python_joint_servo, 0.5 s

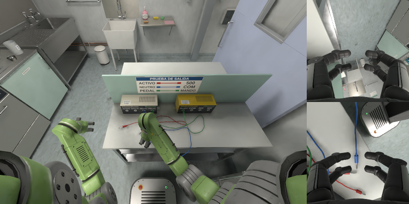R joints -37 -7 28 88 126 140 15, 379 28 57, 0 0 -100, -85 53 0, 29, tips 18 -23 131, 18 23 131, -18 23 130, -18 -23 130. L joints 34 -21 28 115 147 106 23, 429 429 159, 48 31 -82, -8 95 31, 30, tips 19 23 131, 18 -23 131, -18 -23 131, -18 23 131. Torso joints 848. Base. Head 0 52. Camera 107 1 807, 61 0 -79, 0 -100 0
right.servo_j([-0.647, -0.131, 0.497, 1.538, 2.203, 2.439, 0.268])
right.gripper.move(0.029)
right.move_thumb(0.018, -0.023, 0.131)
right.move_index(0.018, 0.023, 0.131)
right.move_middle(-0.018, 0.023, 0.130)
right.move_ring(-0.018, -0.023, 0.130)
left.servo_j([0.591, -0.366, 0.488, 2.009, 2.566, 1.844, 0.399])
left.gripper.move(0.030)
left.move_thumb(0.019, 0.023, 0.131)
left.move_index(0.018, -0.023, 0.131)
left.move_middle(-0.018, -0.023, 0.131)
left.move_ring(-0.018, 0.023, 0.131)
torso.move(0.848)
base.move(0.000, 0.000, 0.000)
head.move(-0.001, 0.909)

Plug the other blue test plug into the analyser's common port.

right.servo_j([-0.638, -0.052, 0.331, 1.471, 2.383, 2.170, 0.439])
right.gripper.move(0.022)
right.move_thumb(0.018, -0.020, 0.131)
right.move_index(0.018, 0.020, 0.131)
right.move_middle(-0.018, 0.020, 0.131)
right.move_ring(-0.018, -0.020, 0.131)
left.servo_j([0.591, -0.366, 0.488, 2.010, 2.567, 1.844, 0.398])
left.move_thumb(0.019, 0.023, 0.130)
left.move_middle(-0.018, -0.023, 0.130)
left.move_ring(-0.018, 0.023, 0.130)
